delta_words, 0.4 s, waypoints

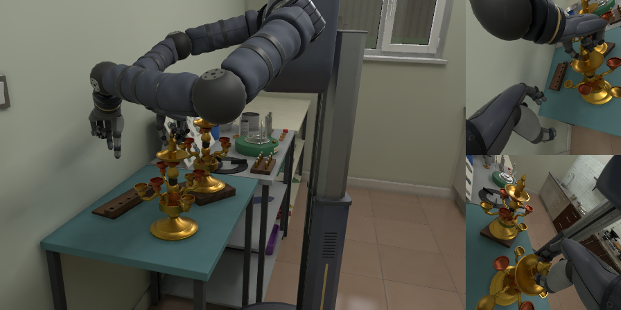R -176 352 1126, 0 100 4, 85 -2 52, 22, tips 15 29 124, 24 65 125, 6 66 125, -10 41 62, -21 40 56. L -295 324 956, 0 100 0, 39 0 -92, 58, tips 15 -10 125, 23 -83 126, 6 -83 125, -10 -40 66, -22 -39 59. Base. Camera 656, 1 33 94, 100 -3 0

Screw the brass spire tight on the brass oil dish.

R away 1 cw 36 close 15t502523493i498489497m499491496r500500496l500501497 L away 1 open 1i501500500m500500500r500499499l500500500 B500500500
